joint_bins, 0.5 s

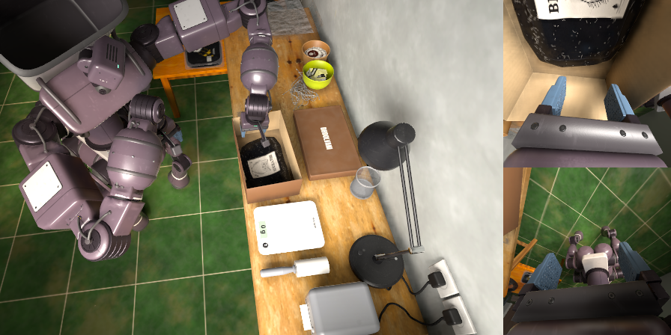R joints 124 43 -48 130 -80 115 -65, 536 -10 256, 0 0 -100, 0 -100 0, 94. L joints -44 128 79 114 99 -80 12, 632 296 96, -20 7 -98, -66 -75 8, 64. Torso joints 22. Camera 1105 -271 1047, -34 39 -86, 79 61 -3

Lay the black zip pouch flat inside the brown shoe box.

128 128 128 128 128 128 128 255 126 124 128 135 129 123 130 173 128
